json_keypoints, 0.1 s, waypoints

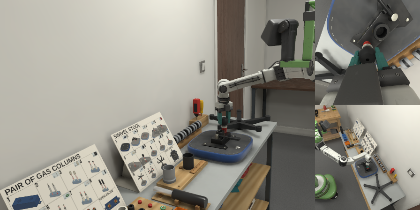R 853 -317 161, 0 0 -100, 66 75 0, 45. Base. Camera 291 1295 729, 52 -81 -25, -85 -53 -6
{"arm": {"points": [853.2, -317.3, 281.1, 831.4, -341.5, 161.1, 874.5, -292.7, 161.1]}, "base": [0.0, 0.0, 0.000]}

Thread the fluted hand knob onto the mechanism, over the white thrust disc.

{"arm": {"points": [852.4, -317.4, 278.7, 833.7, -337.8, 158.7, 870.6, -296.3, 158.7]}, "base": [0.0, -0.3, 0.000]}
